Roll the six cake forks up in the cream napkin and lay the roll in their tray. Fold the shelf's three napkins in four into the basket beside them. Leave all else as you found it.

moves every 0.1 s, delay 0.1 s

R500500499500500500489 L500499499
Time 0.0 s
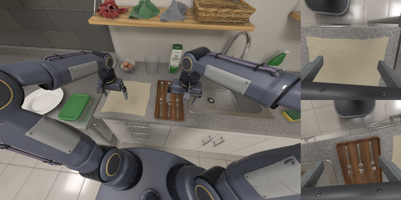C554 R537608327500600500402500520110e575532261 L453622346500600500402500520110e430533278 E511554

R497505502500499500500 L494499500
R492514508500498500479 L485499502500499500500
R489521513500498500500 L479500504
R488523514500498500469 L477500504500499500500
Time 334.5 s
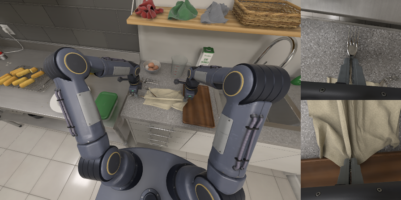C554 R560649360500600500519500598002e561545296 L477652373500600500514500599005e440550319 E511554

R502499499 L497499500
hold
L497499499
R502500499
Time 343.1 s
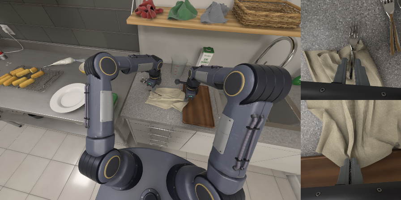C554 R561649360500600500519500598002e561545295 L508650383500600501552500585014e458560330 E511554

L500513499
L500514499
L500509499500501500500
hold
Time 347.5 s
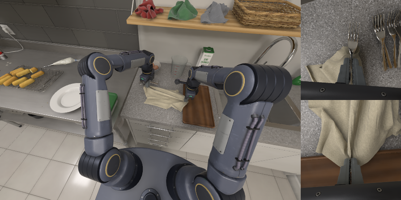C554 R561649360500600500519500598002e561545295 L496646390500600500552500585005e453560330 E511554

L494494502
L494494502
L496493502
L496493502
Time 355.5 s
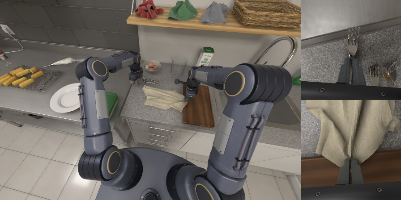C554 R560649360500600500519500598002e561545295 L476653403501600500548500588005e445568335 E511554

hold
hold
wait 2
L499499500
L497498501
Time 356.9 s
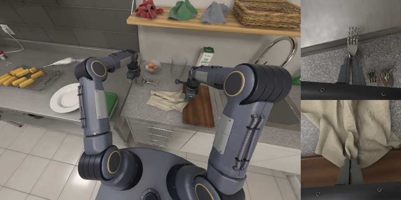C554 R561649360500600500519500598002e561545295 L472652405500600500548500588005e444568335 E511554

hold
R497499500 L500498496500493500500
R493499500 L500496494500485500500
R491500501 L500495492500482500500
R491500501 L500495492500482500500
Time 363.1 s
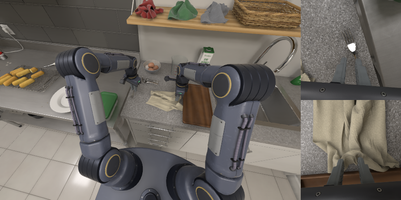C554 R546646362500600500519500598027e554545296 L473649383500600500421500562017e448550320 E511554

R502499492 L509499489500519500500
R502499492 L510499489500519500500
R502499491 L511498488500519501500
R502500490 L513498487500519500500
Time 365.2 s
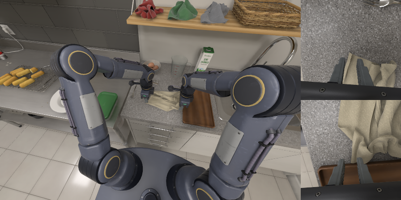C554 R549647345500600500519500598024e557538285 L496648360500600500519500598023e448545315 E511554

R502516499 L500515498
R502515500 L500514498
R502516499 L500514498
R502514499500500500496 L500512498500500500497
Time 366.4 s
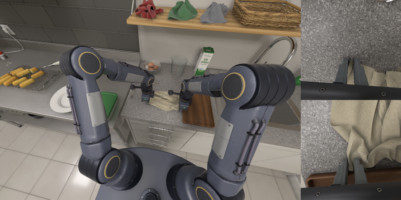C554 R551657346500600500519500598012e556542292 L496657361500600500519500598010e451549320 E511554

R501500501500500500497 L500501501
R500500501 L500501501500500500497
R500500501 L500501501
R500500501 L500501501
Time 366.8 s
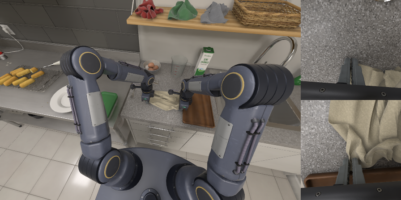C554 R551657347500600500519500598006e557542292 L496657362501600500519499598002e451549320 E511554

hold
hold
hold
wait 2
R498492500 L496493499
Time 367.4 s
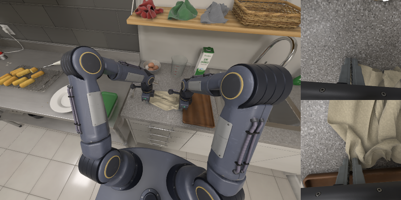C554 R551657347500600500519500598006e556543293 L496657362501600500519500598002e451549320 E511554

R496483501 L492485499
R495477502500500500506 L490478499
R496475501 L490475498
R497473501 L491473498
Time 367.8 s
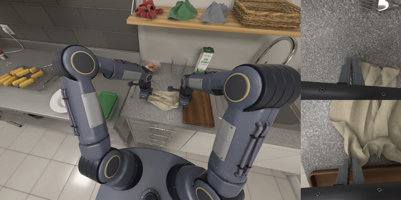C554 R550650348500600499519500598006e556541289 L493651362501600500519499598002e448547317 E511554

R498471501501500500500 L491471499
R499469500503500500500 L491468499502500500500
R500465500505500499500 L491464500505500500500
R500461501506500499500 L491461499506500499500
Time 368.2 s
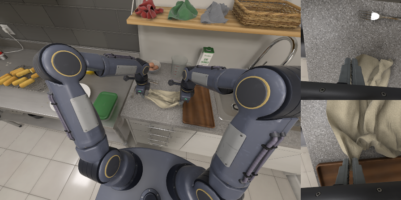C554 R549638349500600502519498598006e558537283 L489638362501600502519497598002e444542310 E511554

R500459501506500499500 L492459500506500499500
R501459501506500498500 L493459501506500499500
R501460501506500498500 L495459501507500499500
R500461502506500499500 L496462501507500499500
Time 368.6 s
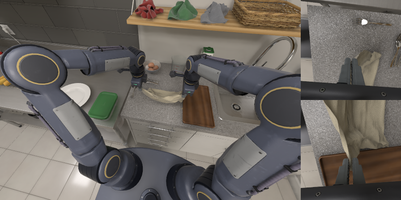C554 R549621350503599511519488597006e560533273 L486621362502599512519488597002e439537299 E511554

R500462503507500499500 L497462503506500499500
R501464504507500499500 L498463504506500499500
R502464505506500498500 L498464505507500499500
R501465507506500498500 L499465506507500499500
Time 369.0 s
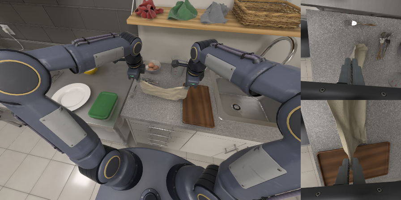C554 R549605352504598521519479596007e563530265 L485605364504598521519478596002e436535291 E511554

R501466508507500499500 L500465508506500498500
R501466509507500499500 L500466509506500498500
R502465510507500499500 L501466510507500499500
R502466511506500498500 L501466511507500499500
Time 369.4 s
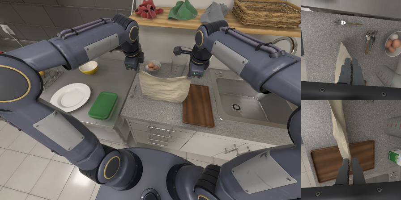C554 R550590356506595530518469593007e564530262 L484590368506595530518469593002e435534287 E511554

R502467511506500498500 L502467512507500499500
R502468512507500499500 L503467513507500499500
R502470512507500499500 L504469512506500499500
R501481507 L502481507504500499500
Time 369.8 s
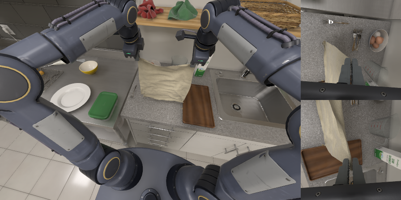C554 R551576361508592539518460590007e563530262 L485576374508592539518460590002e435533287 E511554

R500493502 L501493502
R500499499
hold
hold
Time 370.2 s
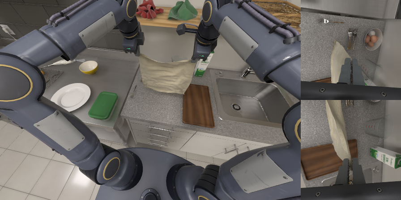C554 R551573362508591541518458589007e562530262 L486573375508591541517458589002e436533288 E511554

hold
hold
hold
hold
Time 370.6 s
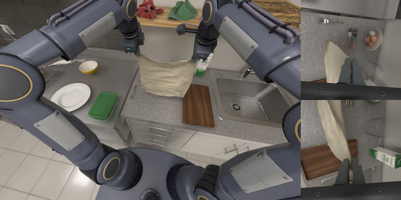C554 R551573362508591541518458589007e562530262 L486573375508591542517458589002e436533288 E511554

hold
hold
hold
hold
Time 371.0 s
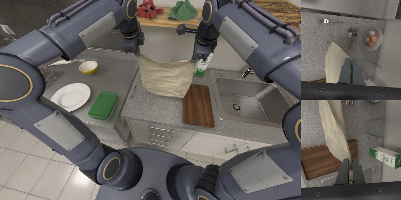C554 R551573362508591541518458589007e562530262 L486573375508591541517458589002e436533288 E511554

hold
hold
hold
hold
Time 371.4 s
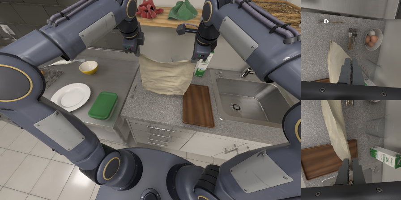C554 R551573362508591541518458589007e562530262 L486573375508591541517458589002e436533288 E511554

hold
hold
hold
hold
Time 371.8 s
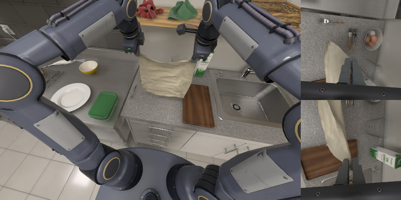C554 R551573362508591541518458589007e562530262 L486573375508591541517458589002e436533288 E511554

hold
hold
hold
hold
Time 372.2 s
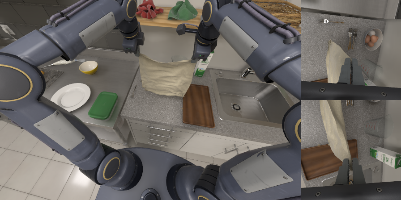C554 R551573362508591541518458589007e562530262 L486573375508591541517458589002e436533288 E511554

hold
hold
R502505515 L499505515
R503510530 L499510530
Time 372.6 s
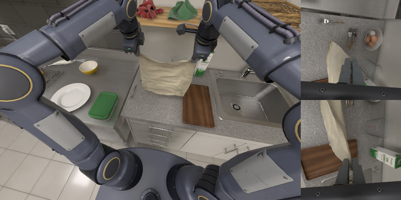C554 R551573363508591541518458589007e562530262 L486573376508591542517458589002e436534288 E511554

R503514537 L499513538
R503512533501500500500 L500511534
R503510526 L500510527
R503509523 L502509523
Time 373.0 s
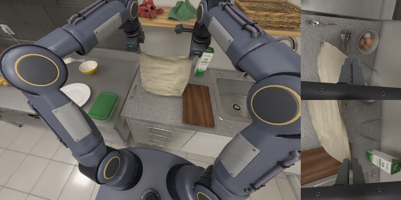C554 R552579377508591541518458589007e558533274 L486579390508591541517458589002e440536298 E511554

R503508520 L503508520
R504508518 L503507519
R504507516 L503506516
R504506514 L503506514
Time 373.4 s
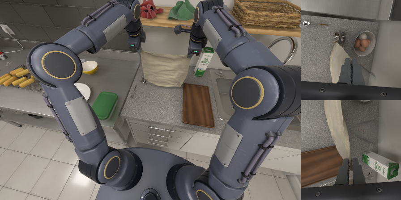C554 R554582386508591541518458589007e556537283 L487583399508591541517458589002e444540306 E511554

R503507510 L503507510
R502508506 L502508506
R500508501 L501508501
R500510498 L500510498
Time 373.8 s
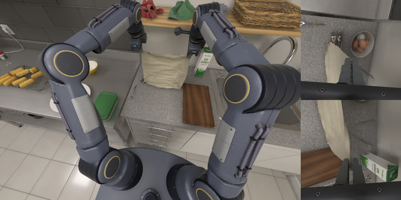C554 R554586391508591541518458589007e555540288 L487586404508591541517458589002e446542310 E511554

R500512496 L500512496
R499514494 L499514494
R498516490499500500500 L499516491499500500500
R498518486497500500500 L498518487498500501500
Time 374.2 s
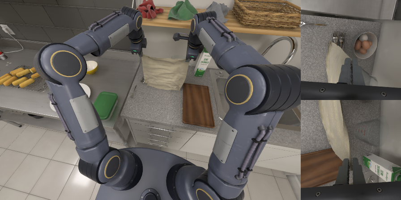C554 R554592389508591541518458589007e555539287 L487592402508591541517458589002e444542309 E511554

R498521482496500501500 L497521482497500501500
R497522479496500501500 L496522479496500501500
R496523477496500501500 L496523477495500501500
R495523477495500501500 L496523477495500501500
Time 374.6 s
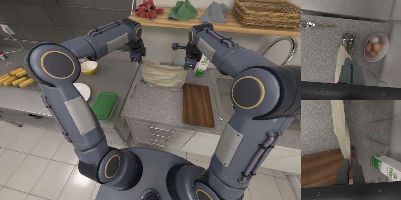C554 R553601382507593536518463591007e556537283 L486601395507593537518463591002e442540306 E511554

R496524476494500501500 L495524476495500501500
R496527473494500501500 L495527474494500501500
R495528472495500501500 L495527472494500501500
R495528471495500501500 L495528471494500501500
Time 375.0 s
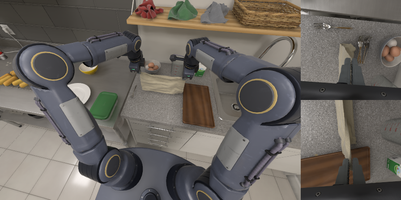C554 R551612372506596529518471594007e557536280 L484613385506596529518470594002e440539303 E511554

R495527471494500501500 L495528471495500501500
R495528470494500502500 L495529470494500501500
R494527471494500502500 L495527471494500501500
R494528470494500501500 L495527470494500501500
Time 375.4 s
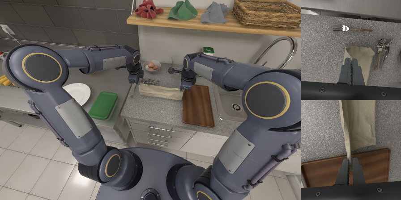C554 R549624360504598521519479596007e557534277 L482625373504598521519478596002e438538301 E511554

R494527471494500501500 L495526471495500501500
R495524472495500501500 L494525472495500501500
R495524472495500501500 L495524473494500501500
R496522473495500501500 L496522474494500501500
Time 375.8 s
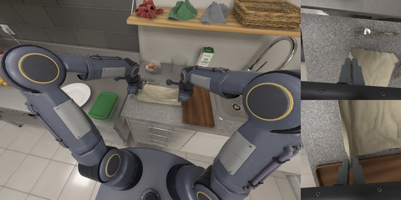C554 R546636348503599513519487597006e557534277 L479636361503599514519486597002e437538300 E511554

R496520475494500501500 L496520475494500501500
R496518477494500501500 L496518476495500501500
R496516479496500501500 L496515478496500501500
R496514479497500501500 L496514479497500501500
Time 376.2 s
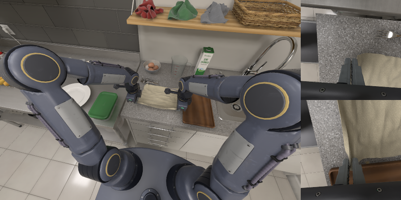C554 R544644338502600505519495598006e557534277 L478645351501600506519494598002e437538300 E511554

R497511481498500501500 L496512482497500501500
R497511482498500501500 L497511483497500501500
R497510484498500501500 L497510484498500500500
R497509486497500500500 L498509485498500500500
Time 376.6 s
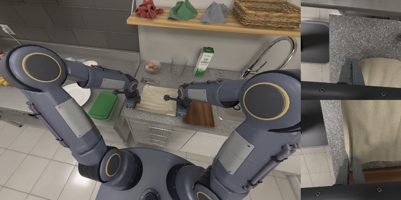C554 R543650331500600501519498598006e556534277 L476650344500600502519498598002e437538301 E511554

R498508488 L498508488
R499508489 L499508490
R499507491 L499507491
R499505493 L499505492
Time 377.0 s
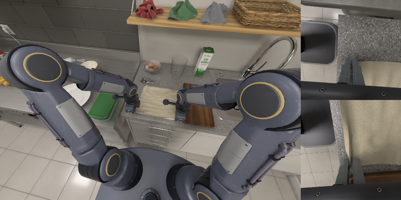C554 R542653326501600499519501598006e555534278 L475654339500600500519500598002e437539301 E511554

R499503495
hold
L500500499
hold
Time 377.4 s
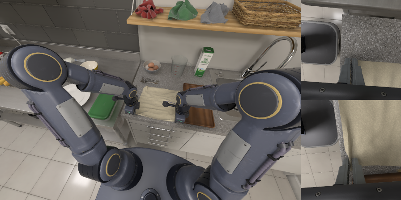C554 R542655325501600499519501598006e555535278 L475655338500600500519500598002e437539301 E511554

hold
R500501498 L500500498
R500502498501500500515 L500502498500500500517
hold
R500500498
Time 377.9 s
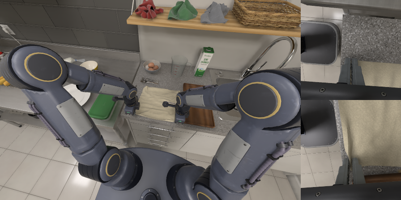C554 R542655324501600500519500598006e555535278 L475656338500600500519500598002e437539301 E511554

hold
hold
hold
hold
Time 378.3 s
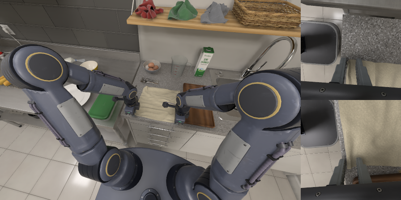C554 R542655324501600500519500598021e555535278 L475656338500600500519500598019e437539301 E511554

hold
R500491499 L500490498
R500483499 L500482498
R500481499 L501481499
R501484500e510497491 L501485500
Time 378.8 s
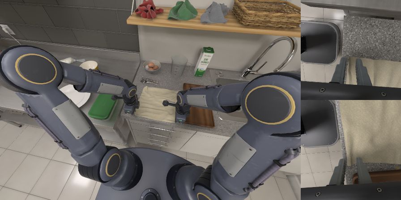C554 R541651324500600500519500598021e556533276 L475651338500600500519500598019e436538298 E511554

R504487504e509499495 L501489503
R508489507 L503493507
R513491514 L505496515
R518491520 L508496522
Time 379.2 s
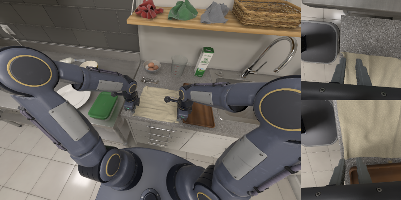C554 R544646327501600500519500598021e559532273 L476647340500600500519500598019e435537296 E511554

R524492526 L510496530
R527492530 L512496534
R529493533 L513497538e508514528
R531493535500500500500 L514497542
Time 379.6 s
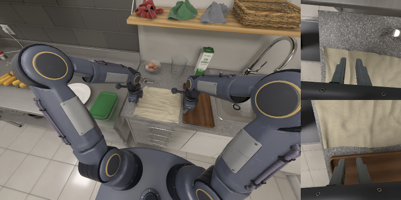C554 R554642338500600500519500598021e562534277 L480646353500600500519500598019e438540304 E511554

R532493537 L515497546
R531495535500500500503 L516497546
R530496533 L516498547
R527496530 L516498546
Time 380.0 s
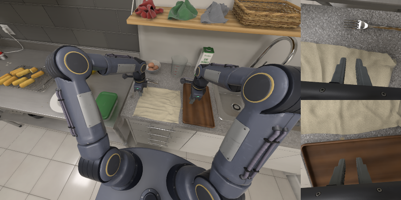C554 R567640354500600499519501598022e565539286 L486645373500600500519500598019e443548317 E511554

R523497526 L515498545
R518498521 L514498542
R514499516 L513499537
R511499513 L513499533
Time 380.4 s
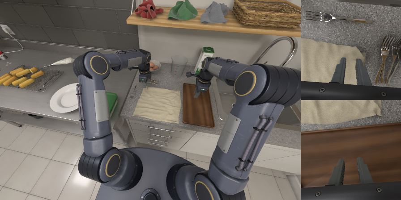C554 R576639365500600499519501598024e567545294 L492645392500600500519500598019e451558328 E511554

R508499510 L511502529
R506499507 L509504526
R503499504 L509507523
L509509520
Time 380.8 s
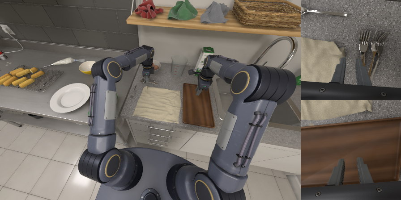C554 R580639369500600499519500598024e568548298 L497646404500600500519500598019e459569336 E511554

L505506512
L501502503
hold
hold
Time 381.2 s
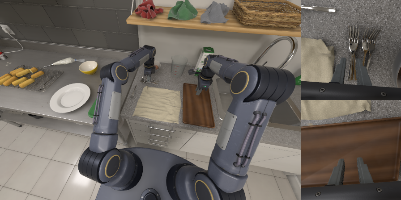C554 R580639369500600500519500598024e568549298 L499648409500600500519500598019e464576339 E511554

L499504500
L499510501
L499511500
L500509500
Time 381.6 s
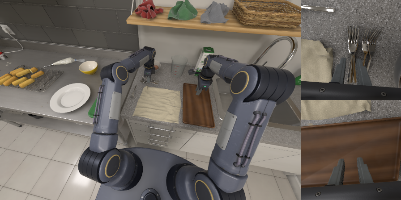C554 R580639369500600500519500598024e568549298 L499651409500600500519500598019e464577340 E511554

L500507499
L500507499
L500506499
L500506499
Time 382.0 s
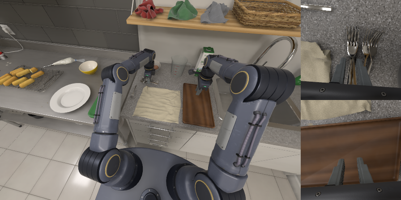C554 R580639369500600500519500598024e568549298 L499655409500600500519500598019e464578341 E511554

L499505498
L499504498
hold
hold
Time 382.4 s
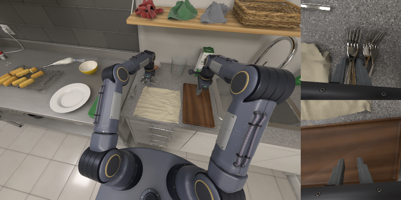C554 R580639369500600500519500598024e568549298 L499657409500600500519500598019e464579341 E511554

hold
L500499499500500500491
hold
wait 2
L500499499500500500496
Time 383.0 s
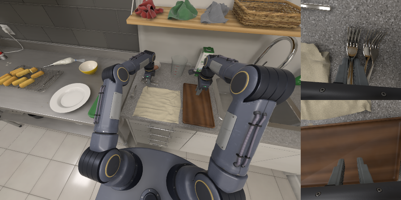C554 R580639369500600500519500598024e568549298 L499657409500600500519500598010e464579341 E511554

hold
L500499499500500500497
hold
hold
hold
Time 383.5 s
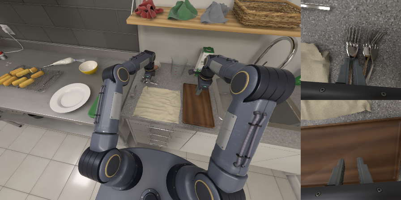C554 R580639369500600500519500598024e568549298 L499657409500600500519500598005e464579341 E511554

L500497499
L500494499
L499493498
L499493498
L500493499
